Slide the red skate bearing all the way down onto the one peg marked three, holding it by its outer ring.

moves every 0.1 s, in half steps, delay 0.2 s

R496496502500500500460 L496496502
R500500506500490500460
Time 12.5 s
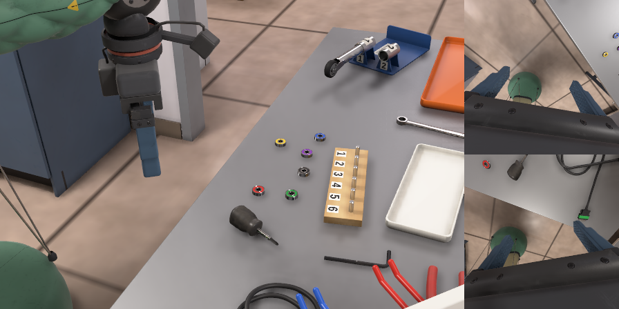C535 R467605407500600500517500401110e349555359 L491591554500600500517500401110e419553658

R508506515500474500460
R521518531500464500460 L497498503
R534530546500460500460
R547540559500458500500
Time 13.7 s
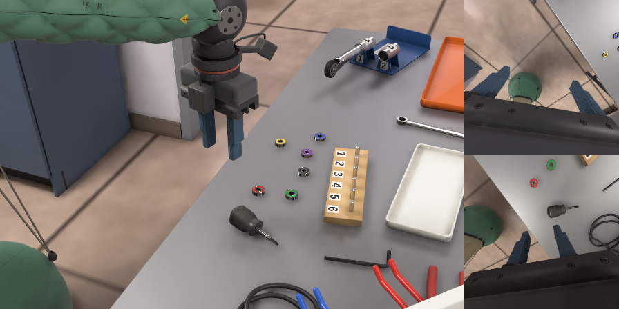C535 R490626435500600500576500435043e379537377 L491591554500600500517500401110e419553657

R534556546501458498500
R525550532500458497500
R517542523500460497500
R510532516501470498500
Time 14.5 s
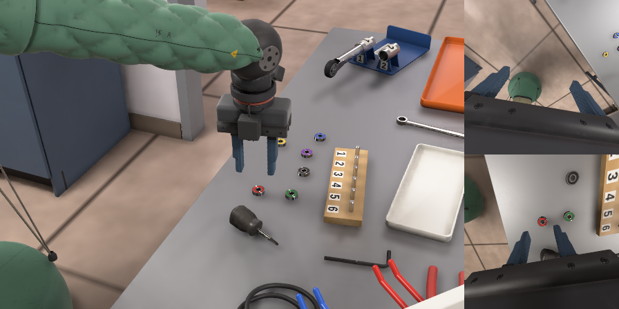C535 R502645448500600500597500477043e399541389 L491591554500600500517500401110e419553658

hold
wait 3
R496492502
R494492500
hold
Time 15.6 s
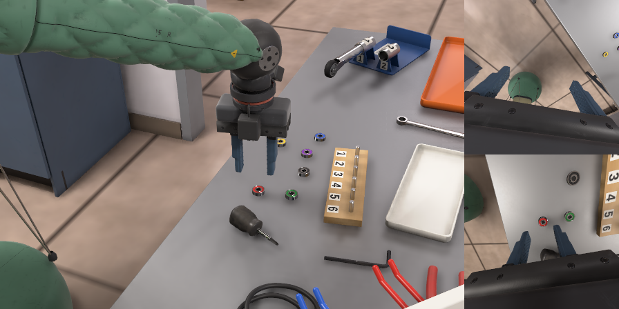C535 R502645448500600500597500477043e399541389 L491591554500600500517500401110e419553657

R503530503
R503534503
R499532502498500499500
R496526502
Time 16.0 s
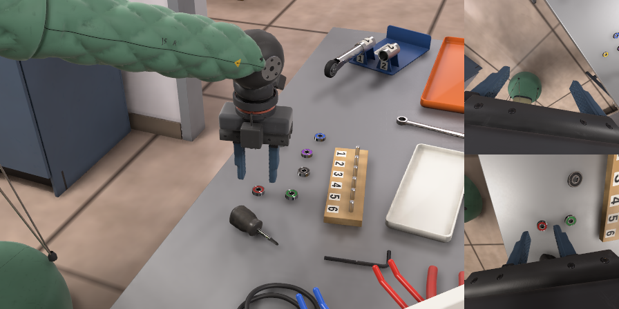C535 R503650449500600500597500477043e401542390 L491591554500600500517500401110e419553657

R497516503
R499510502
R499504502
hold
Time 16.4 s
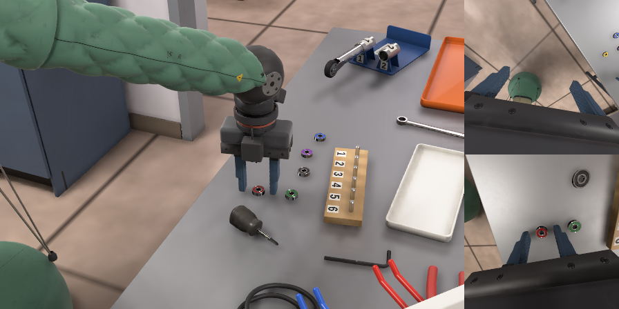C535 R503656449500600500597500477043e403544391 L491591554500600500517500401110e419553657

hold
hold
R497494500500500500460
R497496500500500500460
R497496500500500500463
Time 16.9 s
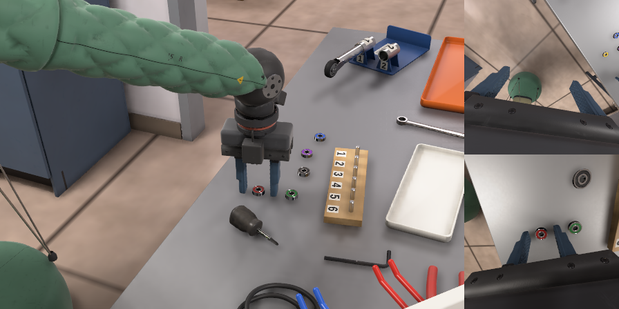C535 R503657449500600500597500477043e404544391 L491591554500600500517500401110e419553657

hold
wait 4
R499482502
R500464503
R506438502
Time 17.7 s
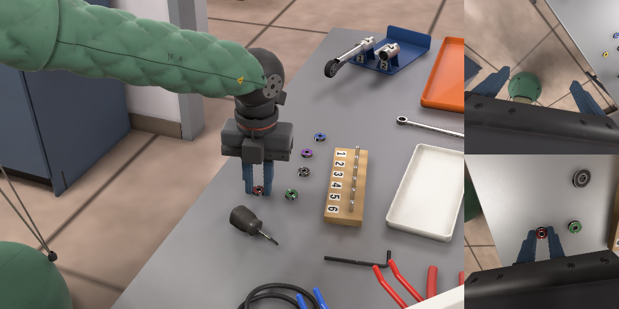C535 R503657448500600500597500477021e404544391 L491591554500600500517500401110e419553657

R516420503
R544424507
R572444509
R593470512
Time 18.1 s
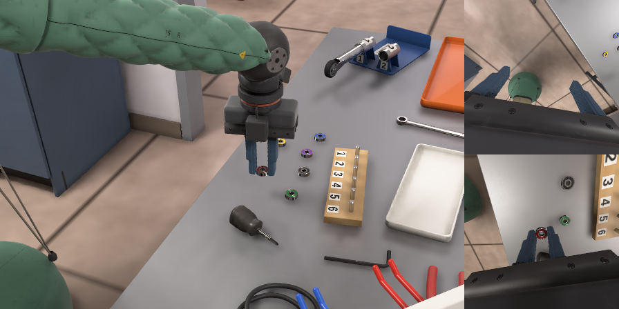C535 R505644449500600500597500477021e402541391 L491591554500600500517500401110e419553658

R599490512
R594498511
R588496508
R578496507
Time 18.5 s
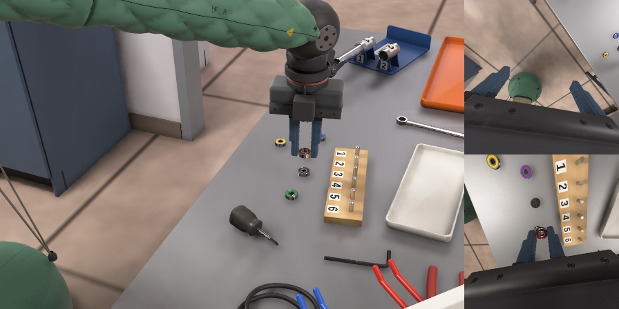C535 R525640451499600500597501477021e412540402 L492592554500600500517500401110e419553657

R567500508500500497500
R550508507
R533516505
R517516502
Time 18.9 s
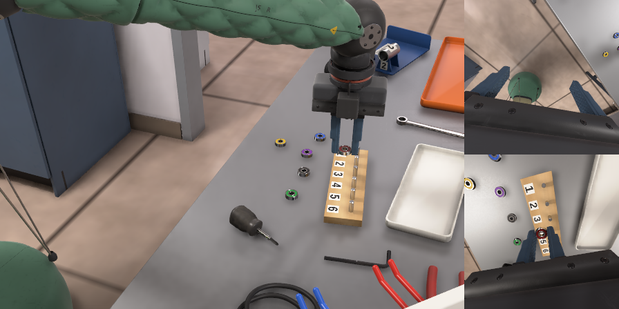C535 R541640452500600500597500477021e423544413 L491591554500600500517500401110e419553657

R504514501
R499508502
R497506503
R499502502
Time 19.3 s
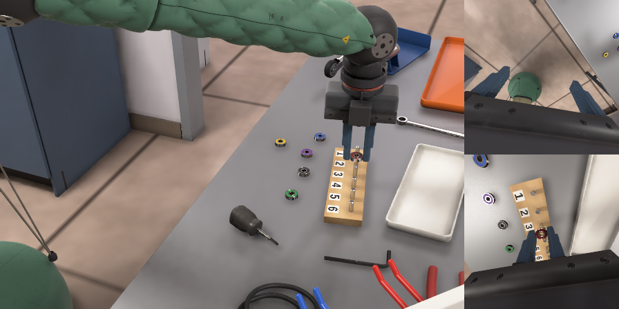C535 R544644453500600500597500477021e427547417 L491591554500600500517500401110e419553657

hold
R497498500
hold
hold
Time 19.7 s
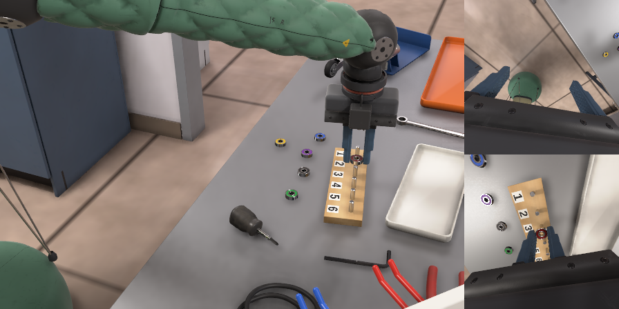C535 R545645453500600500597500477021e428548417 L491591554500600500517500401110e419553658

hold
R496500502
R496504502
R496506502
R497504500
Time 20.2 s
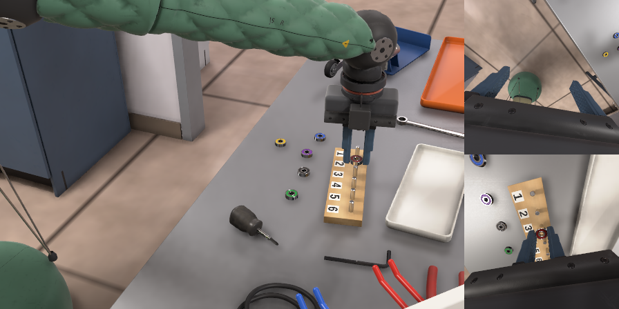C535 R544646453500600500597500477021e428548417 L491591554500600500517500401110e419553657

R497502500
R497500500
R496500502
R496500502
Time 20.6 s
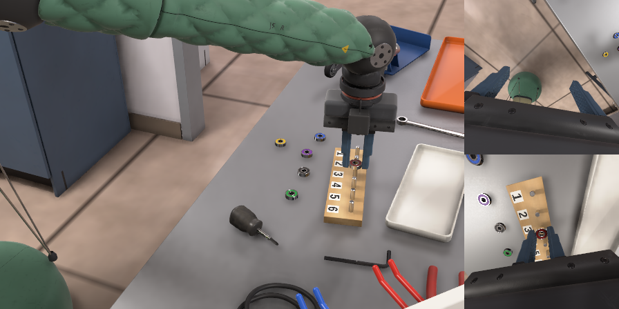C535 R544648453500600500597500477021e428549417 L491591554500600500517500401110e419553657

R497502500
R497506500
hold
hold
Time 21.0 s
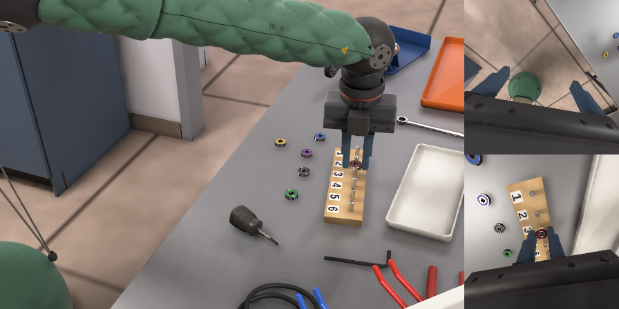C535 R544648453501600500597499477021e428549417 L491591554500600500517500401110e419553657

hold
hold
hold
hold
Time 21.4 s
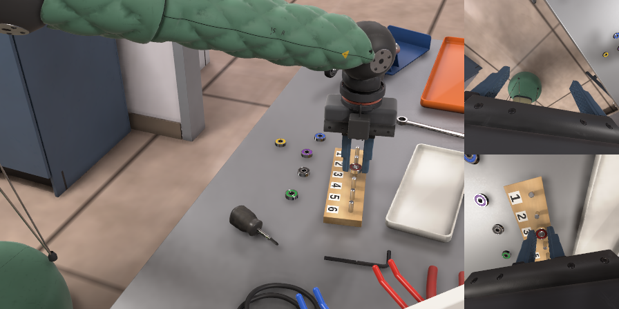C535 R544650453500600500597500477021e428550417 L491591554500600500517500401110e419553657

R497494503
hold
hold
hold
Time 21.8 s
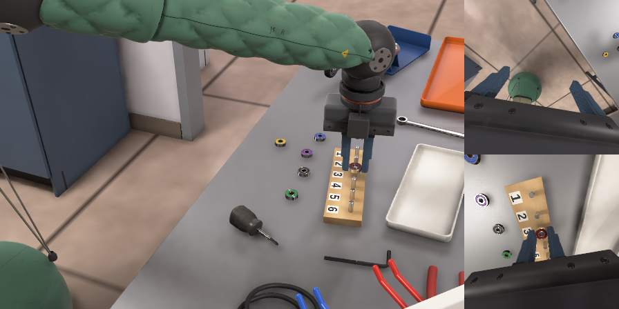C535 R544649453500600500597500477021e428550417 L491591554500600500517500401110e419553657

R497502503
R497508503
R496512502
R497510500
R497508500
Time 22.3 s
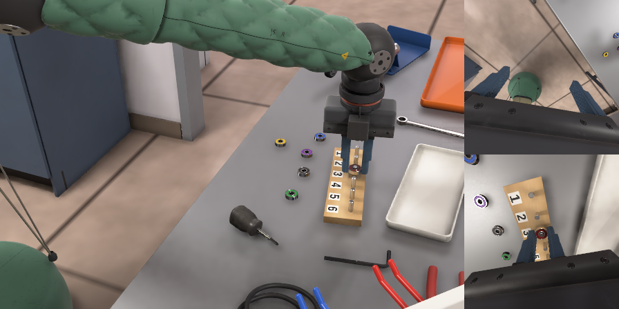C535 R544651453500600500597500477021e429550417 L491591554500600500517500401110e419553657

R497504500
R496500502
hold
hold
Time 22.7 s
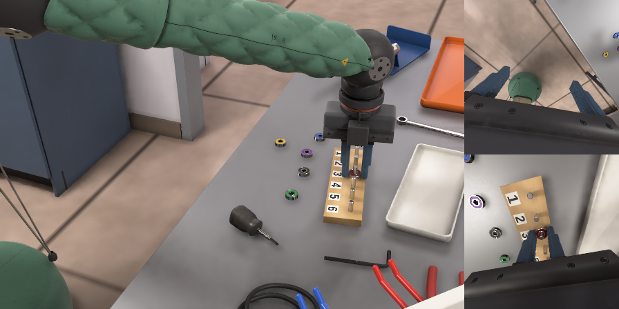C535 R544653453500600500597500477021e429552417 L491591554500600500517500401110e419553657

hold
R499498502500500500510
R499498502500500500508
hold
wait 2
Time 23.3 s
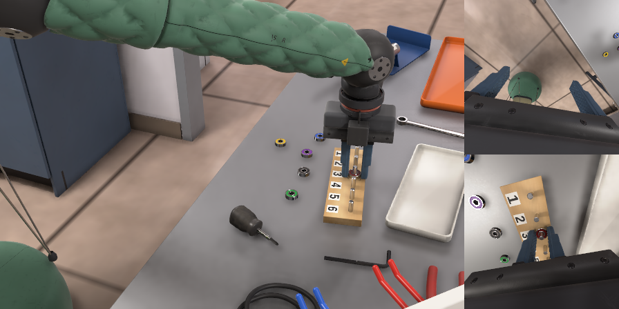C535 R544653453500600500597500477022e429552418 L491591554500600500517500401110e419553657

hold
R496490502
R496480502
R496460502
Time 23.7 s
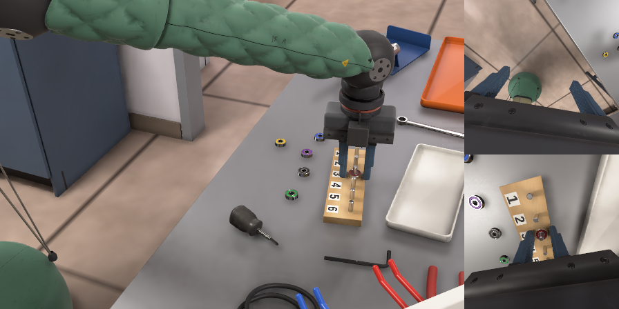C535 R544653453500600500597500477029e429552418 L491591554500600500517500401110e419553657

R496442502e505488518
R488426505
R474418509
R467426511
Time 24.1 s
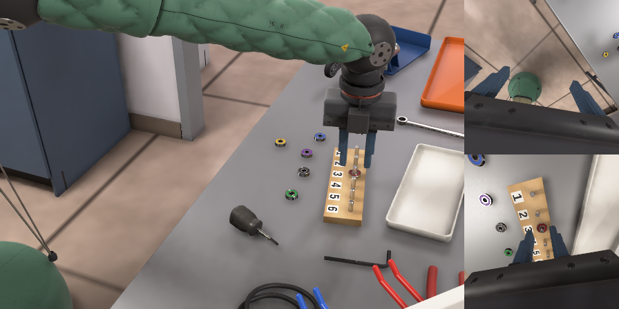C535 R544645453500600500597500477029e428548417 L491591554500600500517500401110e419553658

R471446509
R482468505
R493488502
hold
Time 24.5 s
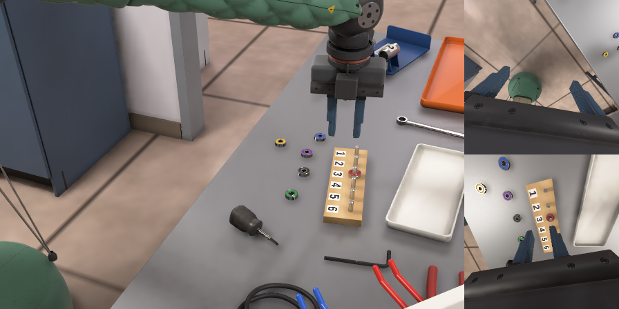C535 R539632455501600500597499477029e422540414 L491591554500600500517500401110e419553658

hold
hold
hold
hold
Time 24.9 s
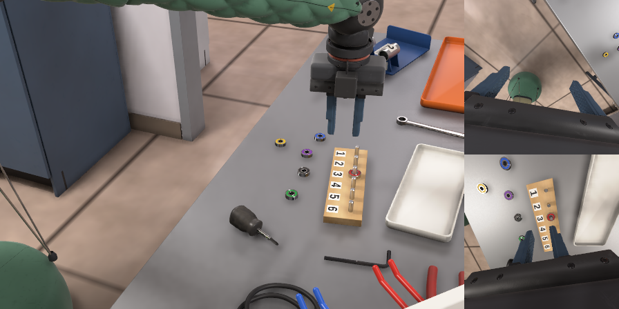C535 R539632455500600500597500477029e422540414 L491591554500600500517500401110e419553657

hold
hold
hold
hold
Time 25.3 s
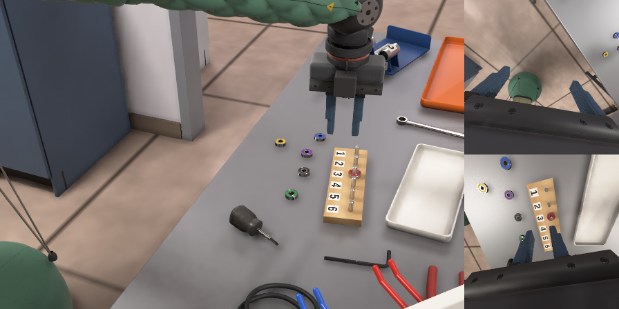C535 R538632455500600500597500477029e422540414 L491591554500600500517500401110e419553657

hold
hold
hold
hold
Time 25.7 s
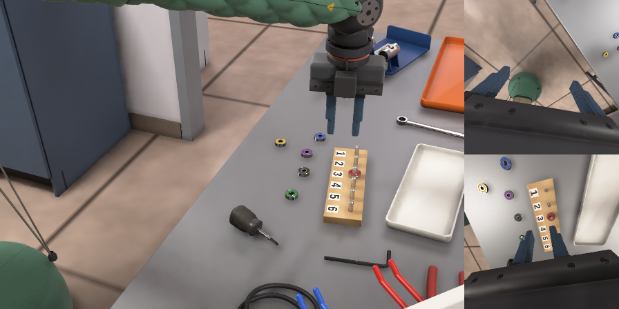C535 R538632455500600500597500477029e422540414 L491591554500600500517500401110e419553657

done
